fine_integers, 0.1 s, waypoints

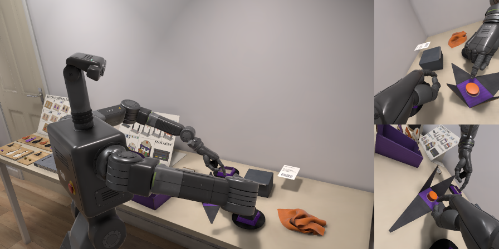R 468 -148 30, 6 11 -99, 41 90 13, 0, tips 32 70 103, 27 110 122, 6 40 65, -10 37 59, -22 38 55. L 550 24 81, -16 -18 -97, -76 65 0, 0, tips 33 -78 95, 29 -110 121, 5 -41 64, -10 -37 59, -22 -37 55. Base. Camera -288 -956 867, 55 75 -38, 79 -61 -7
46816,-14833,2966,6579,30353,1904,0,3219,7021,10345,2652,10986,12165,559,4032,6476,-1004,3741,5908,-2221,3777,5454,54980,2363,8076,12138,-26463,1469,0,3304,-7824,9478,2860,-10985,12128,528,-4054,6387,-979,-3749,5878,-2210,-3748,5506,0,0,0

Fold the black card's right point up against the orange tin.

46799,-14834,2971,6579,30352,1910,5052,1990,164,12597,1832,10415,12421,659,4187,7203,-1004,3939,6407,-2114,3827,5760,55029,2340,8033,12137,-26462,1470,0,3355,-7798,9521,2872,-11032,12130,526,-4060,6421,-981,-3754,5861,-2177,-3753,5522,0,-13,2
